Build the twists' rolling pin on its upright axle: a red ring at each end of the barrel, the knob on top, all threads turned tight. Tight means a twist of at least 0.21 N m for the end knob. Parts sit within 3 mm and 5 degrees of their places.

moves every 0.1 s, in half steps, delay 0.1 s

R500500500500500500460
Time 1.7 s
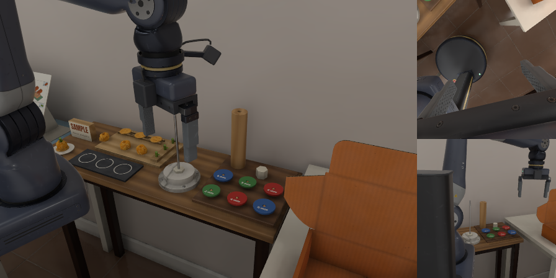C529 R481571377500600500567500426110e406491410

R505510512500506504500
R514526527500516509500
R520542541499522515500
R525552550500528518500
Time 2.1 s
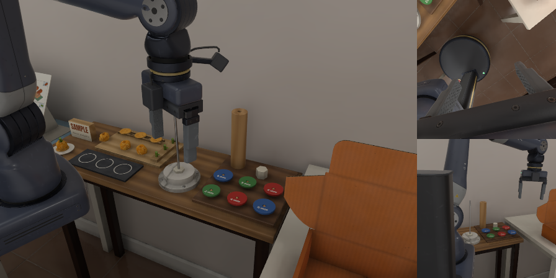C529 R483576382494600500559504419083e411492410

R528556556499532520500
R528558556499532520500
R528556556499532520500
R528554556499532520500
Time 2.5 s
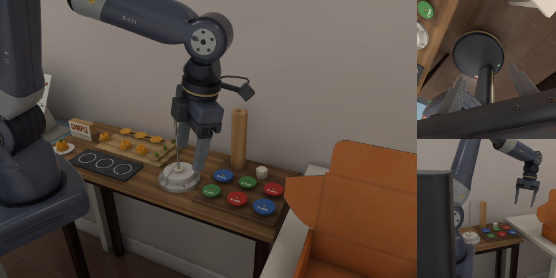C529 R489587393481598502540510409070e423496410

R527556558499532520500
R527556558500532518500
R527556558502532519500
R530554557501532521500
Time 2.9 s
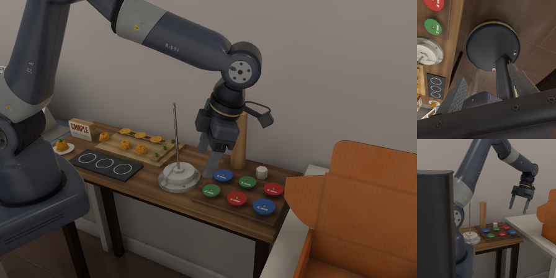C529 R496600406467594508514514402070e438505411

R530554557499532520500
R529554559500530518500
R527554558500530518500
R529556559501532521500
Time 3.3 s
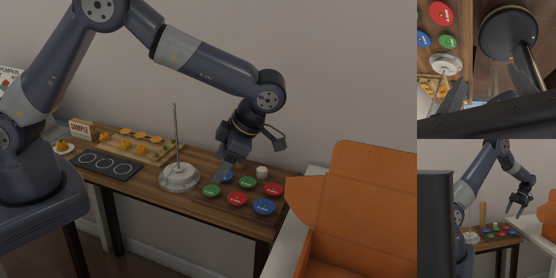C529 R503612418456588517489514402070e453517413

R530554557500532518500
R531554560500532518500
R529554559500532518500
R528554556499532520500
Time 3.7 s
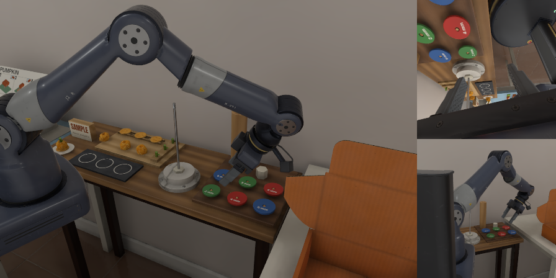C529 R510624431449581529464510407070e465532416

R526558551501532521500
R522562542502532519500
R512556526499528515500
R503546512499522511500
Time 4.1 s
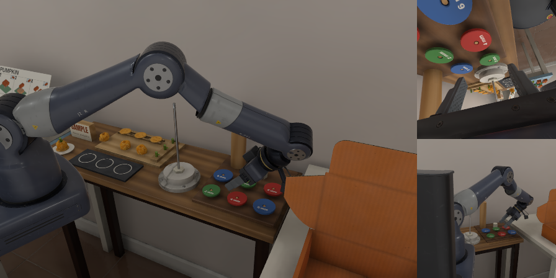C529 R515638441446573541442503419070e473550418

R500530504501514507500
hold
hold
R498498499
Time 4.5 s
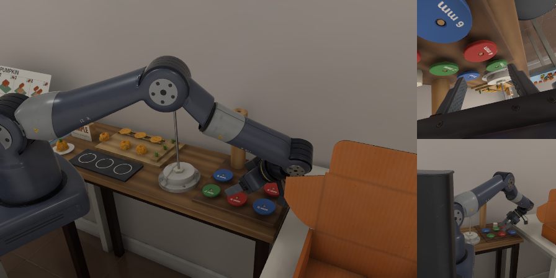C529 R516643442446570546435500424070e476557417

hold
R498502499
R497514501
R496528503
R496536503
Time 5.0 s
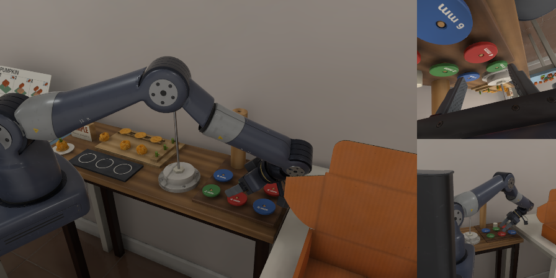C529 R516645442446570546435500424070e476558417

R497538501
R498532499
R498522499
R498510499
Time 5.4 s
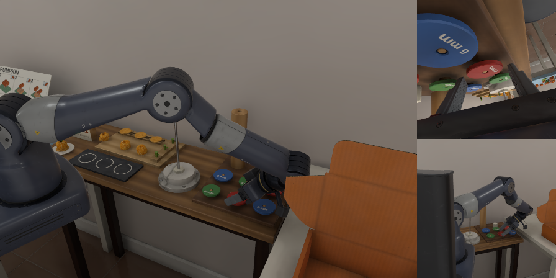C529 R516653443446570546435500424070e477565417

hold
hold
R500498500500500500460
R499498502500500500460
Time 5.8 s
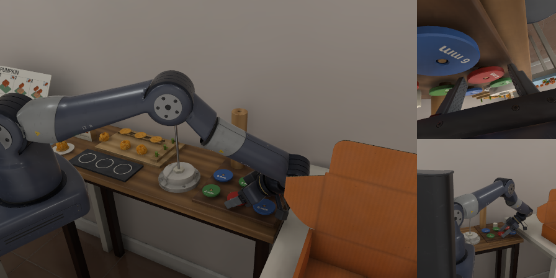C529 R516654443446570546435500424070e477565417

R497498501501500498460
R498498499501500498460
R498498499500500500490
R498498499500500500490
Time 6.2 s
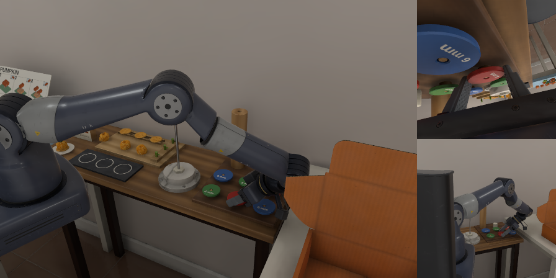C529 R516654443446571546435500424055e477565417

R498498499500500500490
hold
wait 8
R496486500
R496474500
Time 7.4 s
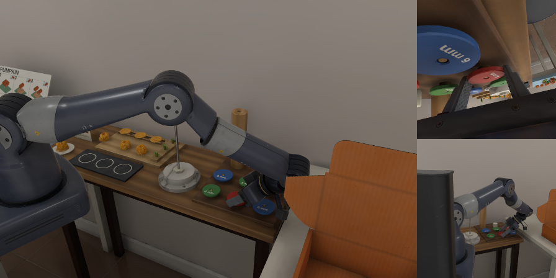C529 R516654443446570546435500424055e477565417

R497462501
R494452504500498500500
R476434513500496500500
R460422523500494500500
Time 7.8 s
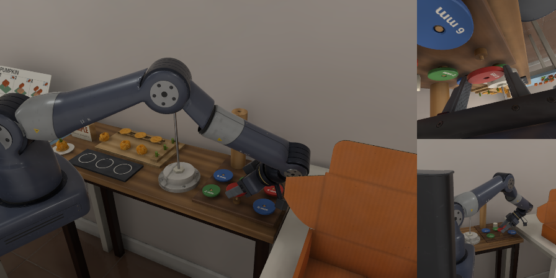C529 R515645444446571546436500423055e476558417

R450416529500494500500
R447418532499494502500
R444416533
R444416533500496500500
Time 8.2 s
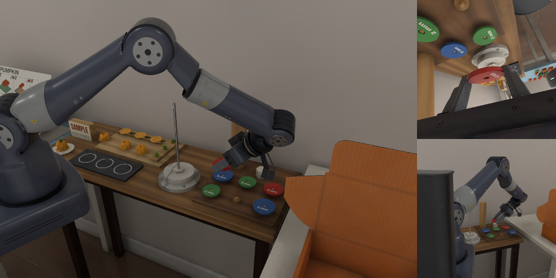C529 R503625451444571543439500421055e466534423

R443416535500494500500
R446418534502494501500
R446416534502494501500
R446418534499494502500
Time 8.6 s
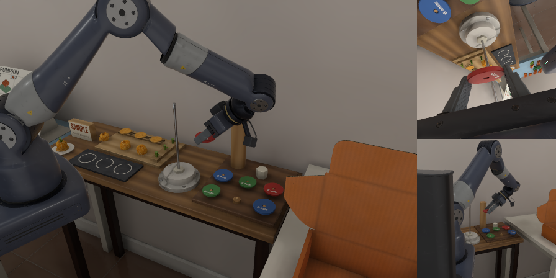C529 R491607459443571541442500418055e454518427

R447422532499494502500
R450426529
R460442523502496501500
R472456517
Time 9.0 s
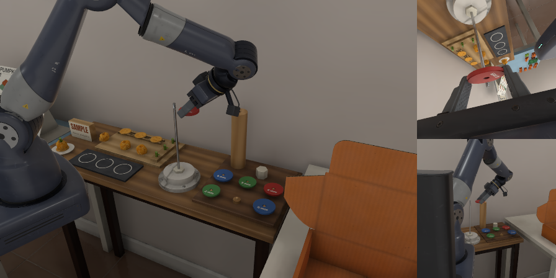C529 R480591466441571539445500416055e443508429

R487478509
R495492502
hold
hold
R485502513
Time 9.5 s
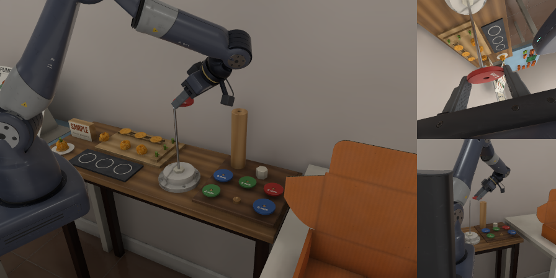C529 R479588467440570539446500416055e441507429

R471504528
R463504535
R466506533
R480514519
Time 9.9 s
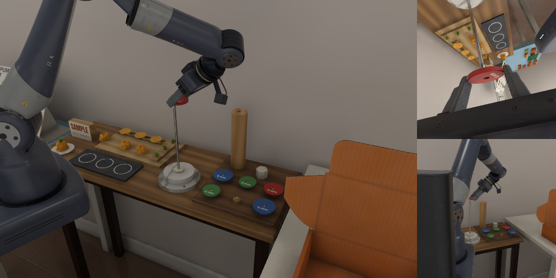C529 R473590473440570538446500416055e437505432

R492520507
R498524499
R498528499
R498544499
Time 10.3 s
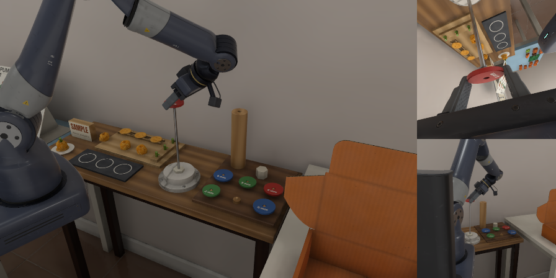C529 R471594475440570539446500416055e438506433

R498560499
R501576498
R501586498
R498590499
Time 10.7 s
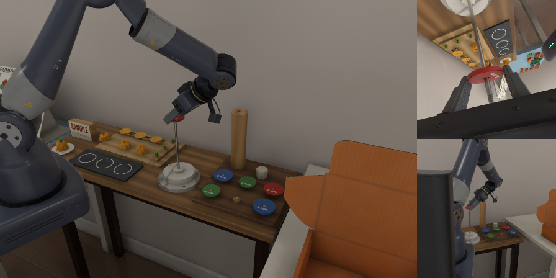C529 R471609475440570539446500416055e447513435

R498590499
R498590499
R499590497
R499588497
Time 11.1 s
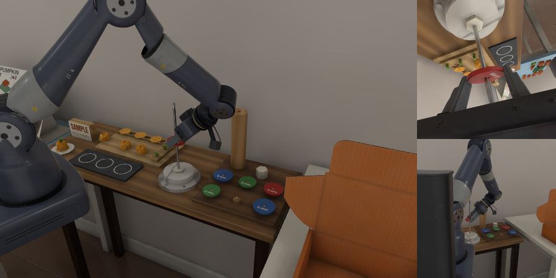C529 R471627475440570539446500416055e454521437

R499582497
R498566499
R498550499
R498526499
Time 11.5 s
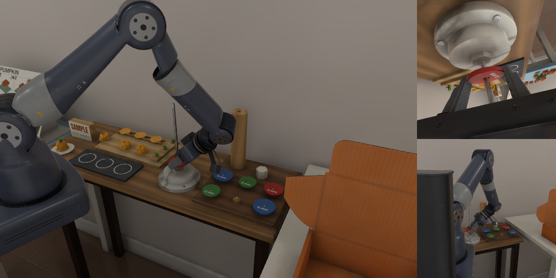C529 R471646475440570539446500416055e463534440

R498510499498500499517
hold
hold
hold
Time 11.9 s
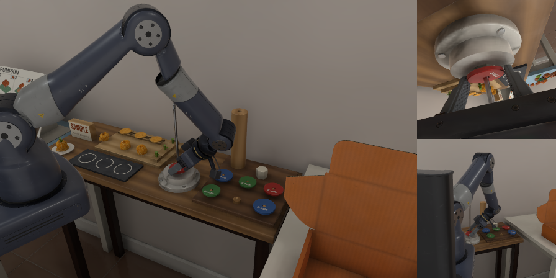C529 R471648475440571538446500416064e463535440

hold
hold
R505476494501498498504
R514454489499494493500
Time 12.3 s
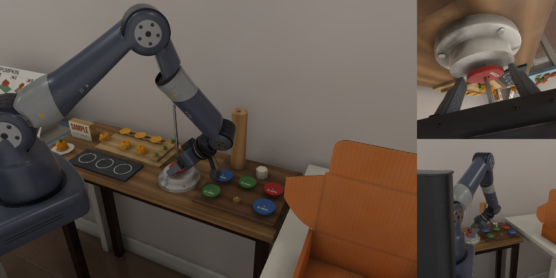C529 R471648475440571538446500416076e463535440

R525438490497486483500
R535434497496478476500
R546434507496476476500
R553438515497474474500
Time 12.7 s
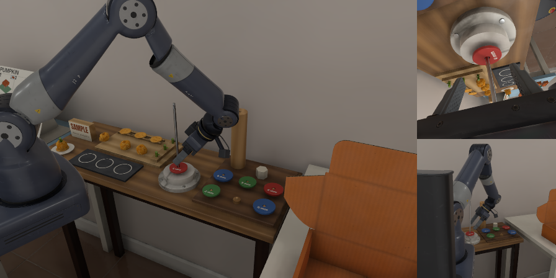C529 R479633474448580528459505409076e455523440

R559442520495474473500
R562442524495474473500
R562444524495476473500
R561442525495476473500
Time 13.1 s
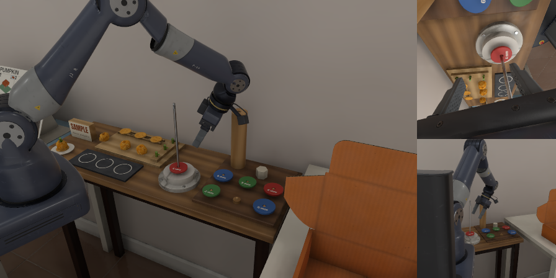C529 R493620479461591516479508403076e451519444

R561442525495476473500
R563442526495474473500
R564442524495474473500
R563442526497476474500
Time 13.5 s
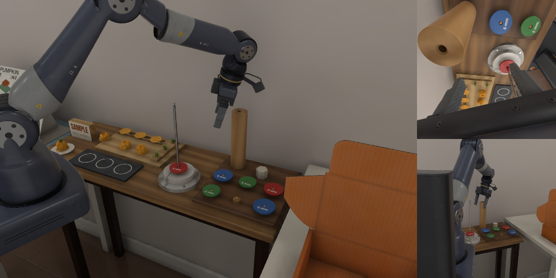C529 R507607484478597506499506400076e449519447

R561444525497476474500
R556450523497476474500
R541476516497480479500
R523502507497486483500
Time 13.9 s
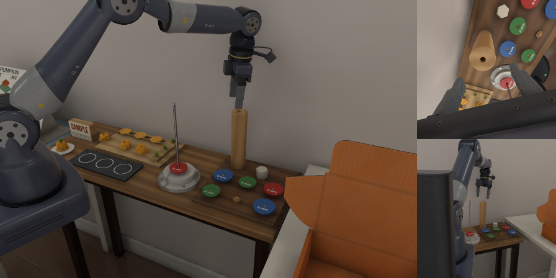C529 R518598489494600502516503401076e449520450

R510508503499492488500
R502500501500496496500
hold
R499500497
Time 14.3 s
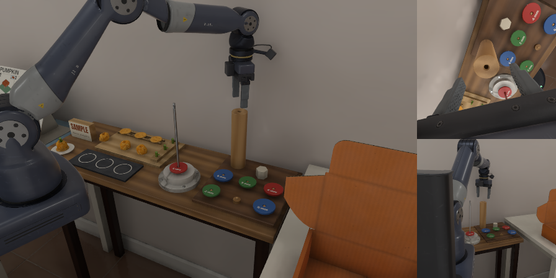C529 R521599490500600500521500402076e448520451

R499502497
R498514499
R500532500
R500546500
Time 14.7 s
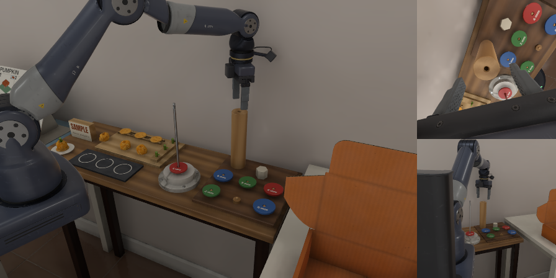C529 R521603490500600500521500402076e449521451

R498554499
R498554499501500498500
R499548497
R499538497
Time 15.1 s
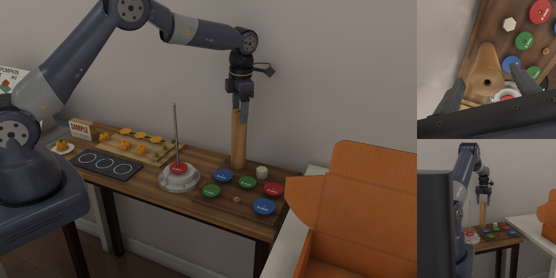C529 R521614490500600500521500402076e451525453

R497528496
R498514499
hold
R498498499
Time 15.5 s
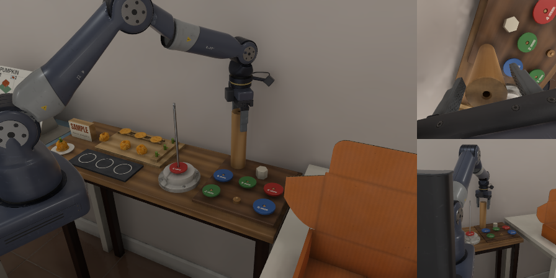C529 R521618490500600500521500402076e452526453

R498498499500500500460
R498498499500500500460
R499498497500500500460
R499498497500500500460
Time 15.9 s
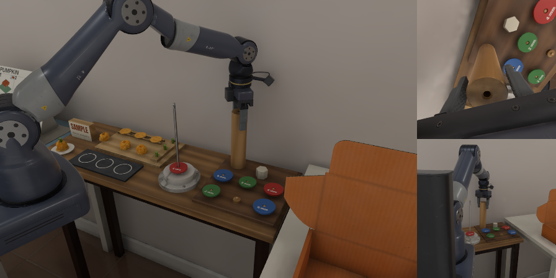C529 R521618490500600500521500402057e452526453

R499498497500500500460
R498498499500500500490
R498498499500500500490
R498498499500500500490
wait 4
R498478499
R498456499
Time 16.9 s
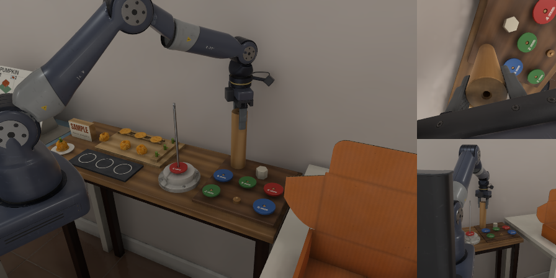C529 R521618490500600500521500402049e452526453

R496434498
R491424496500498500500
R474418490500490500500
R457416483501484498500
